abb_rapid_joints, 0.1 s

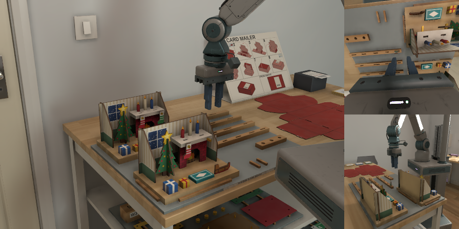R joints -23 25 21 112 -12 45 33, 409 298 175, 0 0 -100, -32 95 0, 28. Torso joints 542. Camera -577 710 549, 90 -26 -36, -27 -96 1
MoveAbsJ [-23.5,25.3,20.9,112.1,-12.1,44.7,32.6], vmax, fine, tool0;
g_MoveTo 27.9;
Set_torso [542.0];

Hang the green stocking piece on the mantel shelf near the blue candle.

MoveAbsJ [-22.0,29.7,18.7,112.7,-14.3,39.8,30.9], vmax, fine, tool0;
